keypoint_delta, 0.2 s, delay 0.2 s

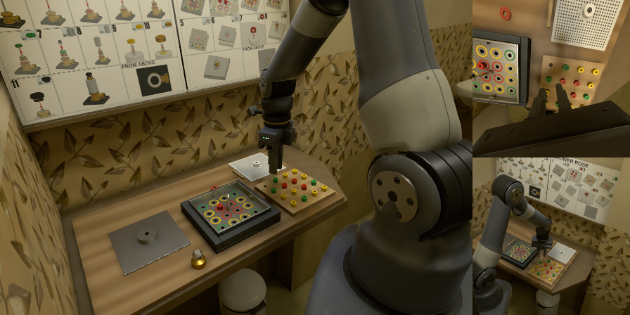R 87 387 669, 0 100 -1, 52 1 86, 21. Base. Camera 492, -2 47 88, 100 5 0

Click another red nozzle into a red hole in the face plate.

R528537515501500501501499501 B500500500
